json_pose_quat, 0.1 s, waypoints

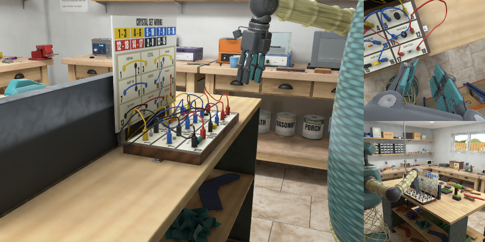R 558 -365 1048, 16 -5 -99, -33 -94 -1, 40. Base. Camera 52 684 1219, 57 -77 -27, -80 -60 2
{"arm": {"position": [0.558, -0.365, 1.048], "rotation": [0.011, 0.982, -0.169, 0.083], "gripper": 0.040}, "base": [0.000, 0.000, 0.000]}

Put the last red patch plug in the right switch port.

{"arm": {"position": [0.554, -0.389, 1.110], "rotation": [0.008, 0.985, -0.169, 0.042], "gripper": 0.070}, "base": [0.000, 0.000, -0.001]}
